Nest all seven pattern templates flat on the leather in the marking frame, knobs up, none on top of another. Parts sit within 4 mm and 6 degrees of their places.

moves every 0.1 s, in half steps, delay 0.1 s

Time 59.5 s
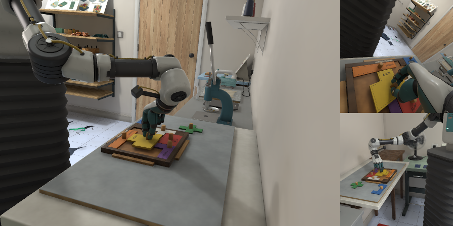C517 R488576435491600504461493592009t515534624i523558626m506559625r490542558l478541553e428516403

hold
hold
R498500498502502500500t500503499i500498499m500499499
R496502498504504502500t500501500i500499500m500499500
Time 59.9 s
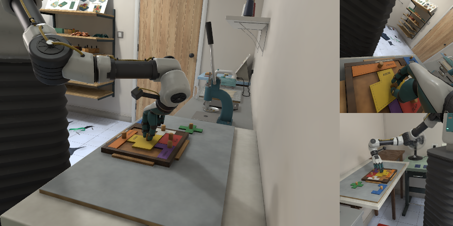C517 R488577435491600504462493592009t515534624i524558626m506559625r490542558l478541553e428516403

Rt500498500i500502500m500502500
R498496500t500496500i500504500m500504500
R498486502t500495500i500505500m500505500
R498476504t500498500i500505500m500505500
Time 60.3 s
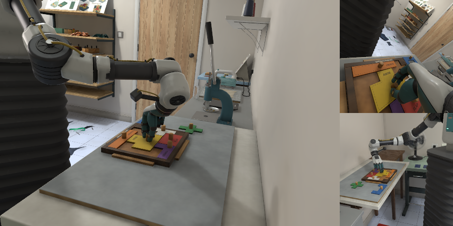C517 R488576435490599506463491592017t514530624i524562626m506562625r490542558l478541553e428515402

R503462508500504500500i500504500m500503500r500498503l500500502
R510454515500508498500t501500501r500499505l500500503
R527462533498518498500t501499501l500500503
R544478554498526496500r500500504
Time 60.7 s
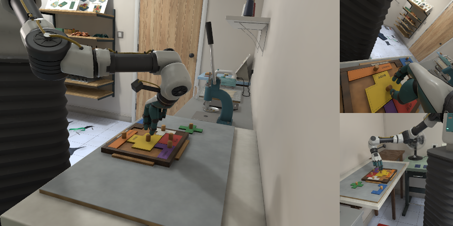C517 R490569438492600506468492594021t515529624i524565626m506565625r490541563l478540556e428512400

R559490570498534496500r500500502l500500502
R566494578496538496500r500500502
R569498582496540496500
R569498582495540494500l501499501
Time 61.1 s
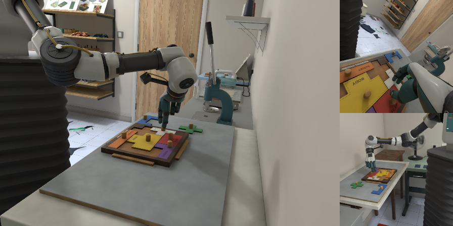C517 R503568452495600505492495600022t515528625i524565626m506565625r490541565l478540558e433519412

R568496580495540494500
R568496580495540494500
R568496580493540495500l500499501
R564500578494538497500
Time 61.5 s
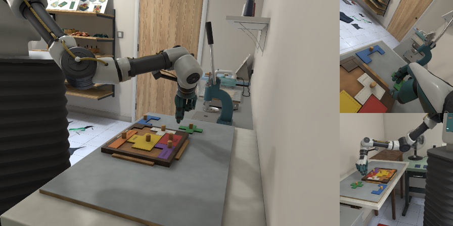C517 R517568467498600503519498598022t515528625i524565626m506565625r490541566l479539559e438524429

R557508569494534497500
R546518556496528496500
R527524533496518496500
R512524517
